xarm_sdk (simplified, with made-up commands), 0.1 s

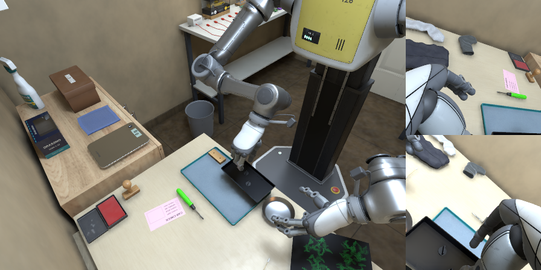R 521 45 126, -2 -5 -100, 100 6 -2, 17, tips 15 27 134, 16 74 135, 7 47 80, -11 43 71. L 558 241 156, -8 -84 -54, -96 -8 28, 99, tips 9 6 133, 25 -108 136, 7 -109 135, -11 -43 71. Base. Camera 919 392 777, -40 -59 -70, -77 63 -8
right.set_servo_cartesian([521.5, 44.8, 125.7, -179.0, 2.7, 93.6])
right.set_gripper_position(138)
right.move_thumb(14.7, 27.5, 134.3)
right.move_index(16.4, 73.9, 135.4)
right.move_middle(7.1, 47.0, 79.9)
right.move_ring(-11.0, 43.1, 70.8)
left.set_servo_cartesian([557.6, 241.3, 155.7, 152.7, -52.9, -62.8])
left.set_gripper_position(808)
left.move_thumb(9.3, 6.2, 133.4)
left.move_index(25.3, -108.1, 135.5)
left.move_middle(6.7, -109.1, 135.4)
left.move_ring(-10.6, -43.3, 71.3)
base.move(0.0, 0.0, 0.0)

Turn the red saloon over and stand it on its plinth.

right.set_servo_cartesian([520.2, 43.7, 125.9, -179.2, 3.1, 90.1])
right.set_gripper_position(133)
right.move_thumb(14.6, 27.6, 134.3)
right.move_index(16.2, 73.5, 135.4)
right.move_middle(7.1, 47.2, 80.2)
right.move_ring(-11.0, 43.1, 70.9)
left.set_servo_cartesian([557.6, 240.9, 155.8, 152.8, -52.9, -62.8])
left.set_gripper_position(813)
left.move_thumb(9.3, 7.2, 133.4)
left.move_index(25.2, -108.1, 135.5)
left.move_middle(6.6, -109.3, 135.4)
left.move_ring(-10.6, -43.1, 71.0)
base.move(0.1, 0.0, 0.0)
